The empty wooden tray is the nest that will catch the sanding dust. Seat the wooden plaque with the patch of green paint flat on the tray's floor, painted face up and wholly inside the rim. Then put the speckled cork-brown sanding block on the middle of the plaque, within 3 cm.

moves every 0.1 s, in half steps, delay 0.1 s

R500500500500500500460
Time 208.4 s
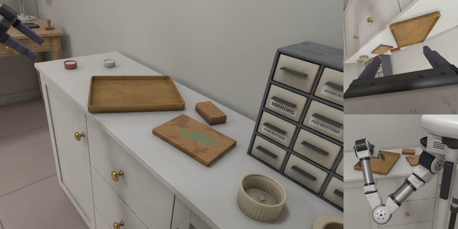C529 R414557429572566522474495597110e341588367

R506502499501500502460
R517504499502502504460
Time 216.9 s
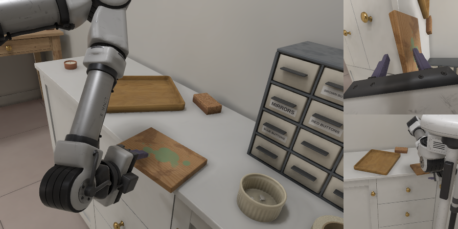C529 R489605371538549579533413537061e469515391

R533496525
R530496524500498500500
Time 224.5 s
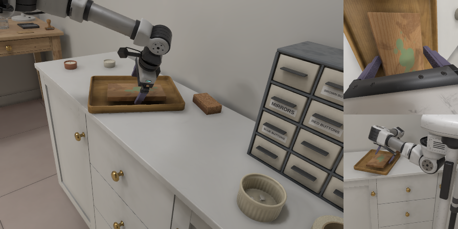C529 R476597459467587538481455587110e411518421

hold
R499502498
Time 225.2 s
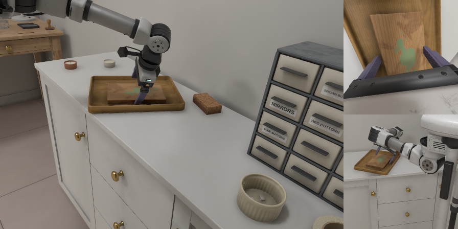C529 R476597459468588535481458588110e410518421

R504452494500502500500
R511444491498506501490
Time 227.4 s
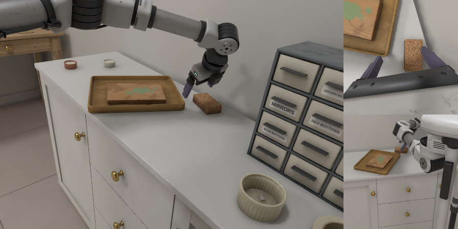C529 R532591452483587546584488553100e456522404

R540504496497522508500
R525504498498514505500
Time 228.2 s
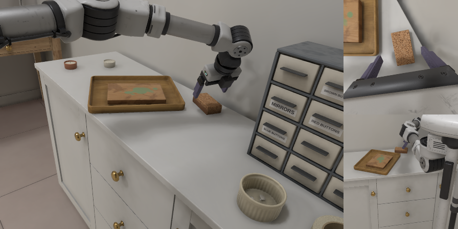C529 R539592451486587547591493540100e462526400

R497540519
R494544522
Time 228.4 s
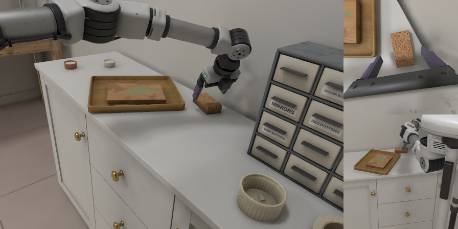C529 R539596453486587547592494540100e462528399

R495542519
R497534517
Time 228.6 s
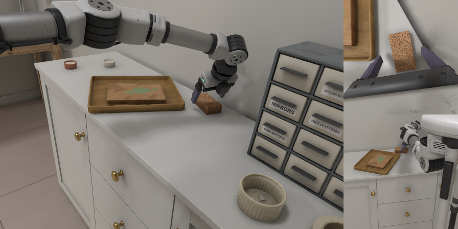C529 R538600455486587547592494540100e463531399

R499524512
hold
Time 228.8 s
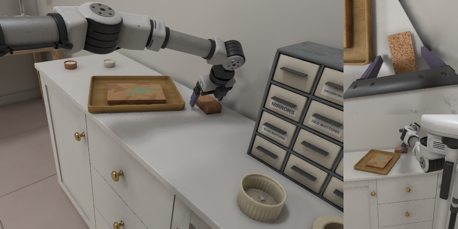C529 R538603456486587547592494540100e463532399

hold
R500500500
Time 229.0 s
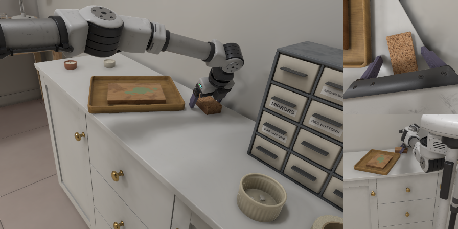C529 R538604457486587547592493540100e464533398

R500502500500500500460
R500502500500500500460
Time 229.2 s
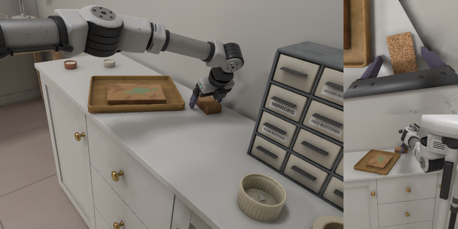C529 R538605457486587547592493540100e464533398

R500500500500500500460
hold
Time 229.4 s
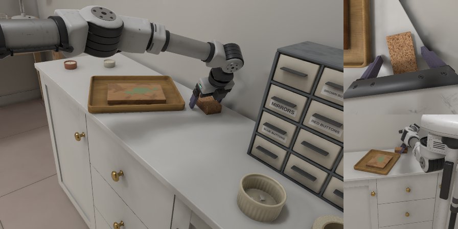C529 R538605457486587547592493539099e464533398

R500500500500500500460
R500500500500500500460
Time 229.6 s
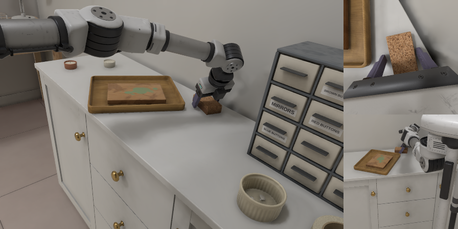C529 R538605457486587547592493540070e464533398

R500500500500500500460
R500500500500500500460
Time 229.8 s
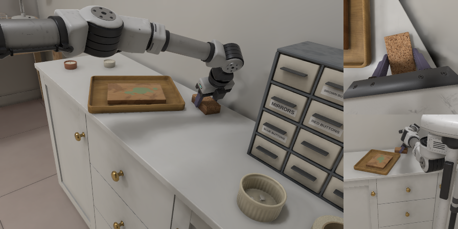C529 R538605457486587547592493540059e464533398

R500500500500500500490
R500500500500500500490
R500494500500500500490
R500484500
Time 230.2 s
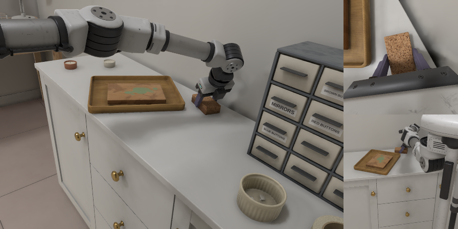C529 R538605457486587547592493539058e464533398

R500466500
R500448500
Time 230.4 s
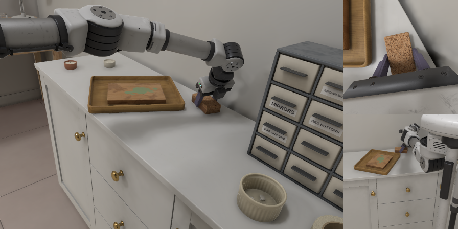C529 R538603457486587547592493539058e463531399

R499444498
R499456498
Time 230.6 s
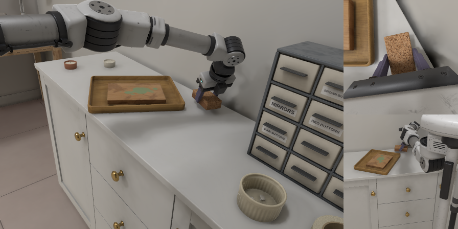C529 R538598457486587547592493540058e463530399

R500476500500500500500
R500490500
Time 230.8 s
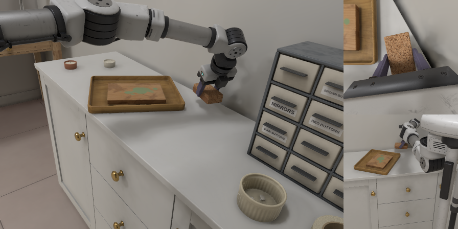C529 R538593457486587547592493539058e462526400

hold
hold
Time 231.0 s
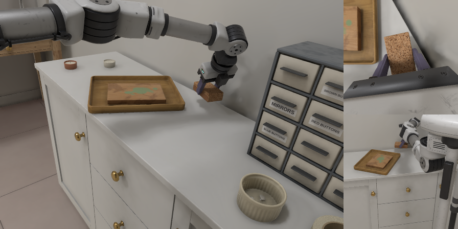C529 R538592457486587547592493539058e462526400

hold
R490500502
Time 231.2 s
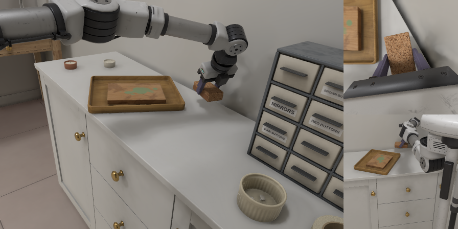C529 R538592457486587547592493539058e462526400

R476500504500502500500
R450498511500506500500
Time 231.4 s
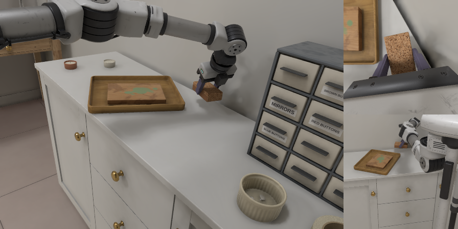C529 R537592457486587547592493539058e461526401

R429500512500508500500
R409498516500508500500
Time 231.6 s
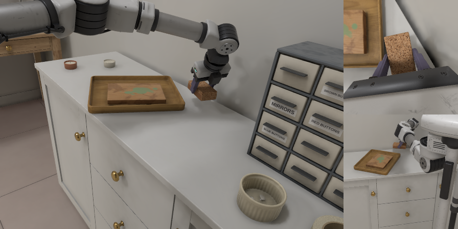C529 R529592459488587548593493536058e450522408

R400498516500510500500
R394496518498510501500
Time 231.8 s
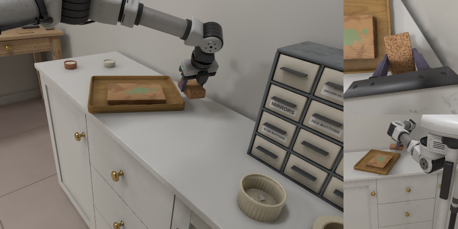C529 R519592460490587548594492533058e438518414

R394498516498510501500
R394498518499510503500
